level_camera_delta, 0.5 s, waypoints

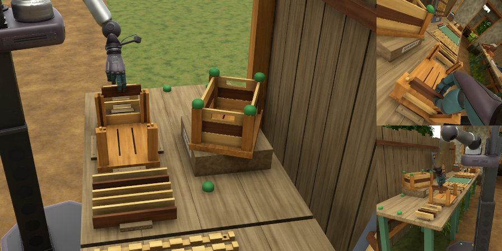R -266 785 1631, 1 100 0, 21 -1 -98, 5, tips 15 37 124, 23 57 125, 6 56 125, -10 43 56, -22 42 51. Base. Camera 977, 0 51 86, 100 -1 0

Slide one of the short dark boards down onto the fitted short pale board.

R499552499499500499495t501519492i498490496m500491496r500500500l500500500 B500500500
